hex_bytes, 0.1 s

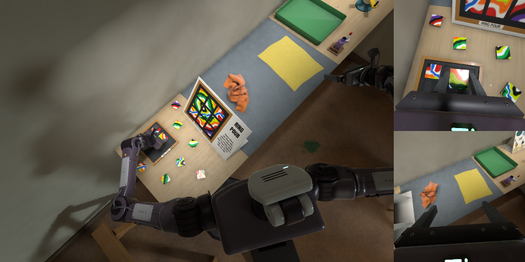R 588 809 536, -22 73 64, 94 -2 35, 110. L -263 1168 358, 29 87 40, 75 5 -66, 47. Base. Camera 1251, -5 95 32, 100 5 0

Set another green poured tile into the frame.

8008008008008008000007F07808A57EE80182A9DF800800800
